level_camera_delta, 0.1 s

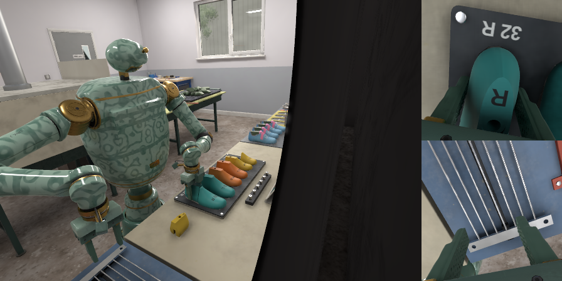R -316 483 455, 0 100 0, -65 0 -76, 60. L -109 588 841, 0 100 0, 59 0 81, 55. Base. Camera 625, -2 37 93, 100 6 0

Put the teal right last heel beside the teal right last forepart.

R500500500 L500505500500500500490 B500500500
